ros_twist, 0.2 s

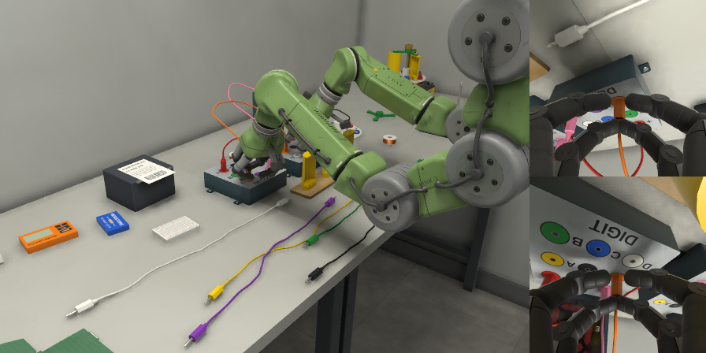R 634 -108 70, 48 22 -85, -47 88 -4, 12, tips 18 -14 131, 18 14 130, -18 4 141, -18 -7 141. L 591 98 72, 44 -20 -87, 46 89 2, 12, tips 18 14 131, 18 -14 130, -18 -3 142, -18 7 142. Base. Camera -105 866 560, 59 -68 -43, -76 -65 0

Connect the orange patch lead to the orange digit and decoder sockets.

right_twist: {linear: {x: -0.004, y: 0.002, z: -0.007}, angular: {x: 0.00, y: 0.00, z: 0.00}}
right_gripper: {position: 0.012}
right_thumb: {thumb_x: 0.000, thumb_y: 0.000, thumb_z: 0.000}
right_index: {index_x: 0.000, index_y: 0.000, index_z: 0.000}
right_middle: {middle_x: 0.000, middle_y: 0.000, middle_z: 0.000}
right_ring: {ring_x: 0.000, ring_y: 0.000, ring_z: 0.000}
left_twist: {linear: {x: -0.004, y: 0.001, z: -0.008}, angular: {x: 0.00, y: 0.00, z: 0.00}}
left_gripper: {position: 0.012}
left_thumb: {thumb_x: 0.000, thumb_y: 0.000, thumb_z: 0.000}
left_index: {index_x: 0.000, index_y: 0.000, index_z: 0.000}
left_middle: {middle_x: 0.000, middle_y: 0.000, middle_z: 0.000}
left_ring: {ring_x: 0.000, ring_y: 0.000, ring_z: 0.000}
cmd_vel: {linear: {x: 0.000, y: 0.000}, angular: {z: 0.00}}
